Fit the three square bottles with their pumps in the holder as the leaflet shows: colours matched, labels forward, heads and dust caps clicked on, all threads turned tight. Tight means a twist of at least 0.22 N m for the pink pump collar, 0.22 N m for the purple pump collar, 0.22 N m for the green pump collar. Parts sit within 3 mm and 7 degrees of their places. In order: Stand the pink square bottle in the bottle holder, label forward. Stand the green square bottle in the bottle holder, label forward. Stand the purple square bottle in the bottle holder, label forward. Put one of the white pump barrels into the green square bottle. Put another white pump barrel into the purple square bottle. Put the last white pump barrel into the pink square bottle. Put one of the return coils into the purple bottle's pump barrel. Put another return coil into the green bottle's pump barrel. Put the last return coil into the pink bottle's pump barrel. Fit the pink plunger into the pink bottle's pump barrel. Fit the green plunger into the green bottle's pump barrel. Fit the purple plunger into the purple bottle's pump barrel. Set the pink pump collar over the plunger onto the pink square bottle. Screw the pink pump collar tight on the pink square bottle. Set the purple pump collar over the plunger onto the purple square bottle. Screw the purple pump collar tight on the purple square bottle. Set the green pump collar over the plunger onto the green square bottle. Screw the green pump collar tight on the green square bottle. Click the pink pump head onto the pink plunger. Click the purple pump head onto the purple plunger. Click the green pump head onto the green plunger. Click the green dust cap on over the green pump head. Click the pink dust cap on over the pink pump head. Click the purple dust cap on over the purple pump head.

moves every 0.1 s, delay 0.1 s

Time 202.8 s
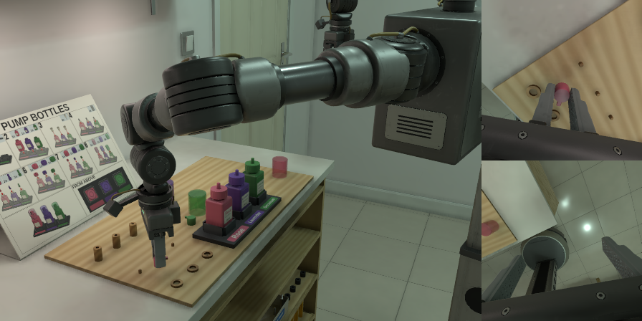C521 R574576648500600500563500578110e634494654 L458634467500600500469500595021e487539419

L520447529500515500500e496477509
L527450539499520500500e490467523
L534459548499525499500e486463534
L539470554499528499500e484463545
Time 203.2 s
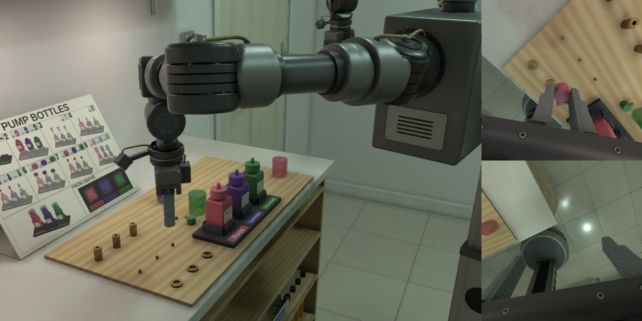C521 R574576648500600500563500578110e634494654 L466614479499600500489500599021e484528425

L540483556499530499500e484467554
L538492555500529499500
L534499547500525499500
L529500539501520499500
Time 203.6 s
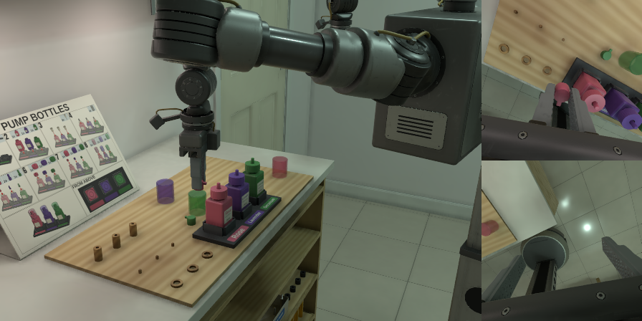C521 R574576648500600500563500578110e634494654 L479608500500600499527501596021e477519446

L520500527501514499500
L513500517501509499500
L506500508500505500500
L502500503500502500500
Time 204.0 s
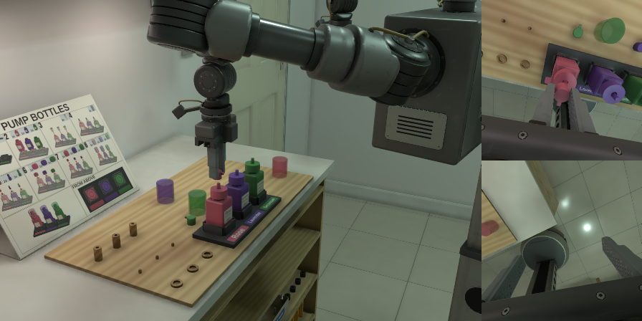C521 R574576648500600500563500578110e634494654 L486608510500600500543500590021e475517455

hold
hold
hold
L500504500
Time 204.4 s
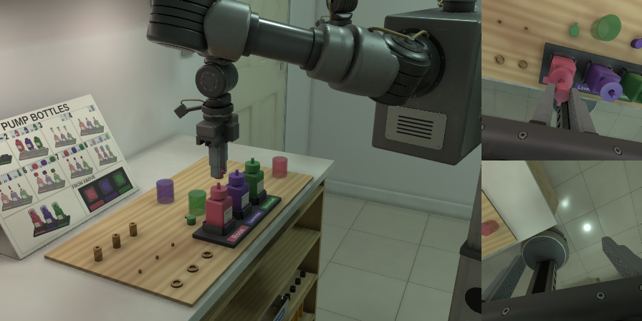C521 R574576648500600500563500578110e634494654 L486608511500600500544500590021e475517455

L500507500500499500500
L500509500
L500508500
L500508500
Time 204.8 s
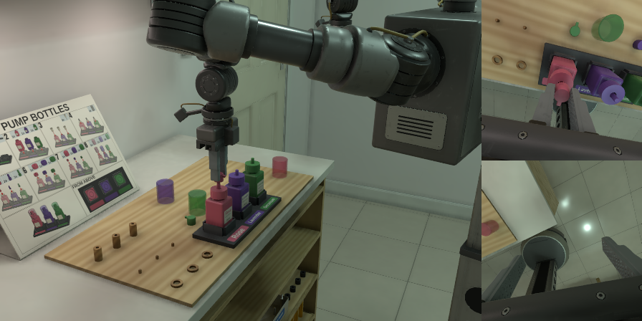C521 R574576648500600500563500578110e634494654 L486611511501600500543500590021e475519455

L500507500
L500508500
L500510499e499503502
L500512499
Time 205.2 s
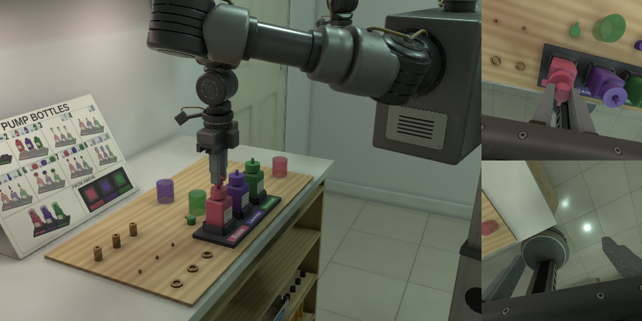C521 R575576648500600500563500578110e634494654 L486613511500600500543500590021e475520456

L500512499
L500509500
hold
hold
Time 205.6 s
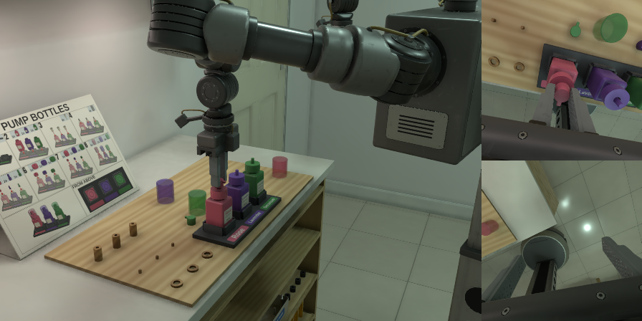C521 R575576648500600500563500578110e634494654 L486614511500600500543500590021e474520456

hold
L500504499
L500499499
L500496499
L500492500
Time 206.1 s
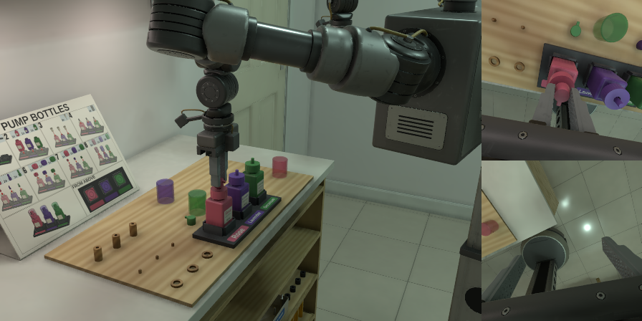C521 R574576648500600500563500578110e634494654 L486613510500600500543500590021e475520456

L500490500
L501490500
hold
L500497500
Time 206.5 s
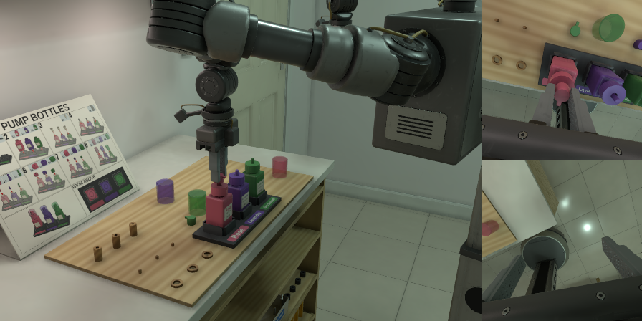C521 R574576648500600500563500578110e634494654 L486610510500600500543500590021e475518455

hold
hold
hold
hold
L500505500
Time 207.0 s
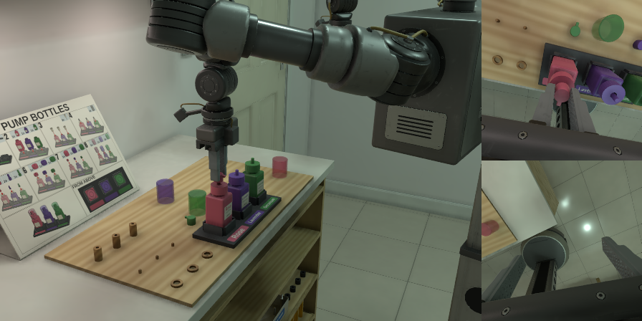C521 R574576648500600500563500578110e634494654 L486610510500600500543500590021e475518455

L500510500
L500511500
L500506500500500500513
hold
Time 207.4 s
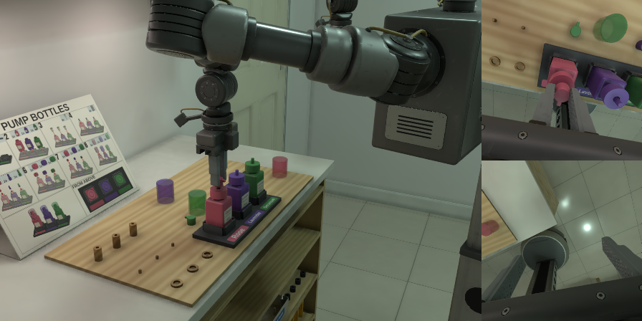C521 R574576648500600500563500578110e634494654 L486613510501600500543500590021e474520456

L501501500
hold
hold
hold
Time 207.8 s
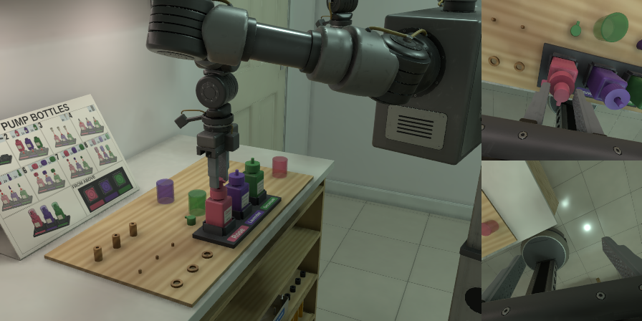C521 R574576648500600500563500578110e634494654 L486614511501600500543500590034e474521456

L500486500
L500473501
L500474507500500500503
L501488514499501499500e501489514
L500499526499502498500e499494528
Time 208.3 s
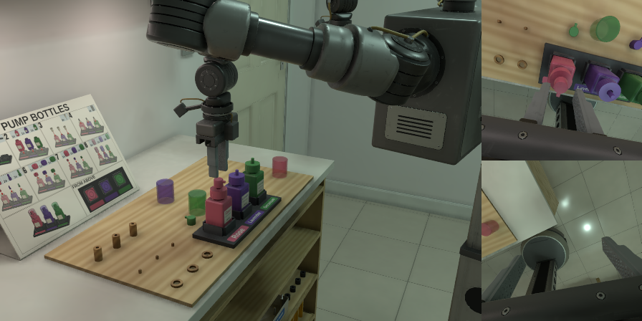C521 R574576648500600500563500578110e634494654 L486606512500600500543500590036e475516457

L499503535498503497500e499496538
L499510542498503497500e499501547
L500517545498503497500
L500529545498503497500
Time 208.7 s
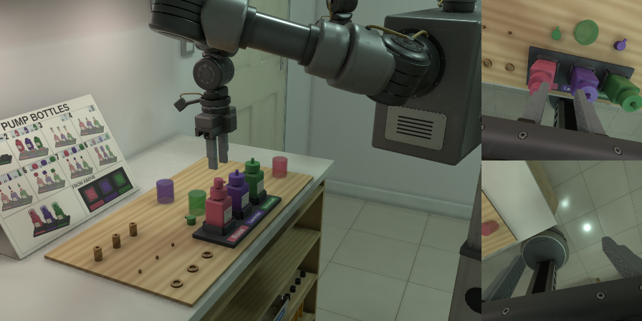C521 R574576648500600500563500578110e634494654 L485608525504600497547500588037e474516474

L500538545499504497500
L499545544499504497500
L499547545499503497500
L500544542499503498500
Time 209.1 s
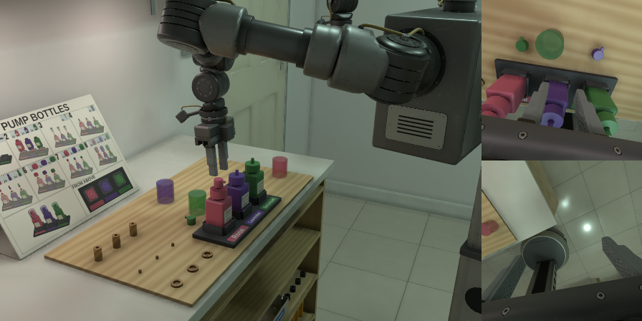C521 R574576648500600500563500578110e634494654 L485623543509599495551500586037e475527495

L500537538499503498500
L500526528499502499500
L500517518500501499500
L500508508
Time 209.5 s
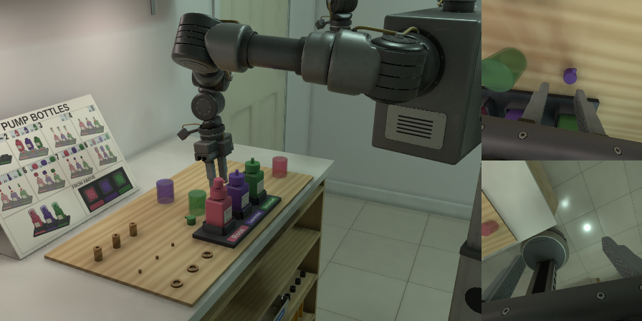C521 R574576648500600500563500578110e634494654 L484636556512599492554500584037e479536509

hold
hold
hold
hold
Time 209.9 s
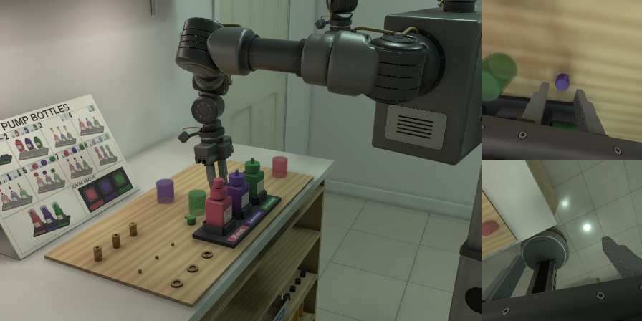C521 R574576648500600500563500578110e634494654 L484637557512599493554500584037e479537509

L500504500
L500509500
L500514500
L500515500
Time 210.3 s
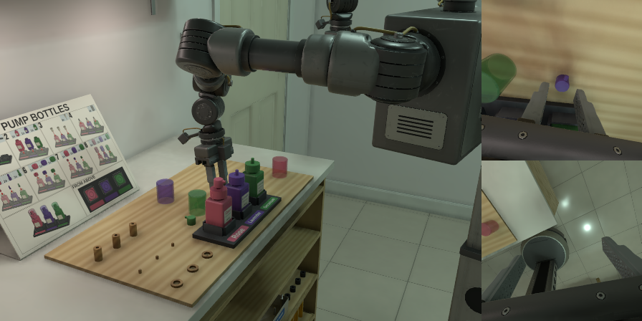C521 R574576648500600500563500578110e634494654 L484639557512599493554500584037e479539510

L500513500
L500508500
hold
hold
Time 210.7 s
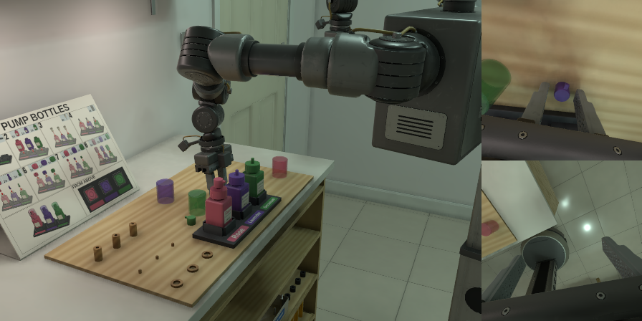C521 R574576648500600500563500578110e634494654 L484644557512599493554500584037e480541510

L500500500
L500500500500499500473
hold
hold
hold
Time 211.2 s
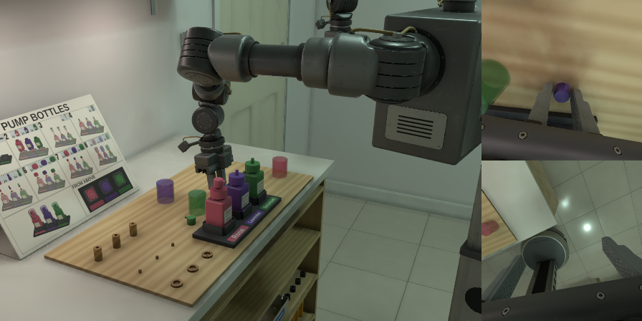C521 R574576648500600500563500578110e634494654 L484644558512599493553500585021e480542510

hold
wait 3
L500496500
L500491500500501500500
L501483499500504500500e500485499
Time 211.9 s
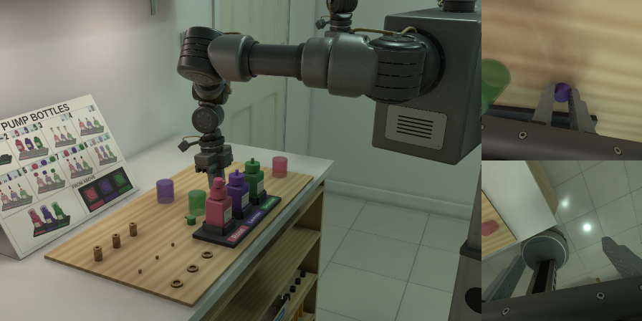C521 R574576648500600500563500578110e634494654 L484642558512599493553500585021e479541510

L502475496499508500500e500477499
L502465493500517500500e500469496
L503458490500527500500e502462496
L505454485500539500500
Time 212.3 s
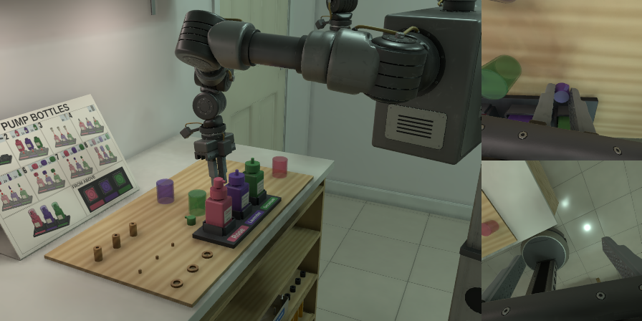C521 R574576648500600500563500578110e634494654 L485630555510599491570500571021e479529509

L507453482499547500500
L507456480499553500500
L507462480499555500500
L507472480500556500500
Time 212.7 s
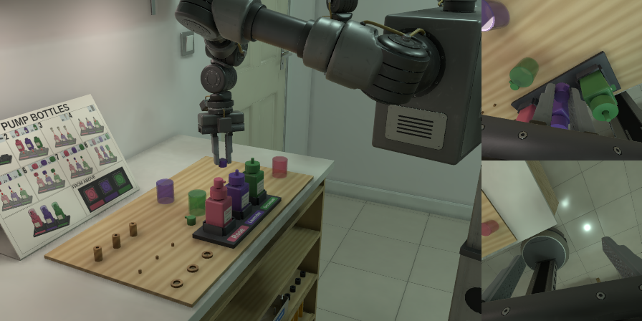C521 R574576648500600500563500578110e634494654 L488613548501599486599501512021e482512505

L507480480500557499500
L507489481499557499500e498488484
L507495482499556500500e497494486
L508500482500557500500e496495484
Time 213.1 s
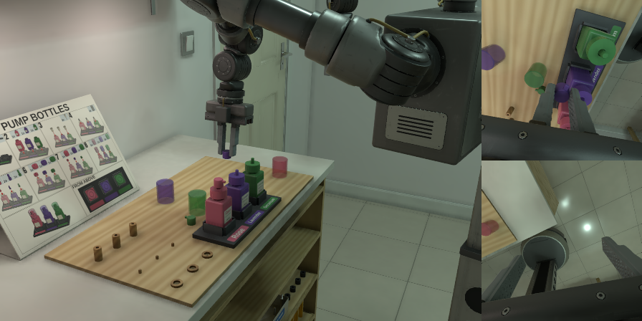C521 R574576648500600500563500578110e634494654 L491608541492599489580500440021e482506499

L508501482500556500500e497493483
L508501482500555499500e494498479
L508500483500553499500e490507475
L507500485500547500500e489509475
